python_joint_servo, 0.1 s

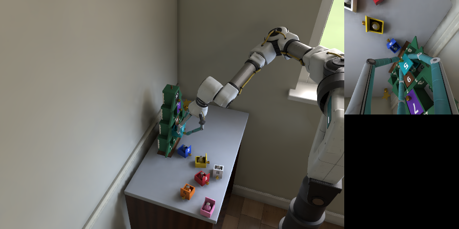R joints 77 58 -108 121 46 -63 76, 557 -239 922, 36 1 -93, 93 1 36, 35, tips 0 -14 200, 26 14 200, -25 14 200. Torso joints 480. Base. Camera 210 759 1912, 29 -71 -64, -93 -37 -1
arm.servo_j([1.345, 1.021, -1.881, 2.117, 0.806, -1.100, 1.331])
arm.gripper.move(0.035)
arm.move_thumb(0.000, -0.014, 0.200)
arm.move_index(0.026, 0.014, 0.200)
arm.move_middle(-0.025, 0.014, 0.200)
torso.move(0.480)
base.move(0.000, 0.000, 0.000)

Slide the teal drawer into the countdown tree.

arm.servo_j([1.351, 0.994, -1.869, 2.067, 0.838, -1.090, 1.305])
arm.gripper.move(0.020)
arm.move_thumb(0.000, -0.013, 0.200)
arm.move_index(-0.001, 0.011, 0.193)
arm.move_middle(0.001, 0.011, 0.193)
